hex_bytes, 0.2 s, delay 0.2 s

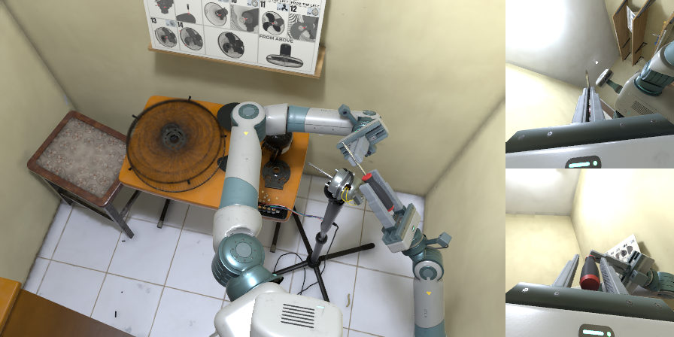R 250 1010 450, -58 -50 64, 48 43 77, 52. L 216 985 500, -30 -62 -73, -76 61 -20, 4. Base. Camera 2259, -3 90 44, 100 3 0

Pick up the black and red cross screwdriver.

801807804800800800E85800800800800800800FFF800800800
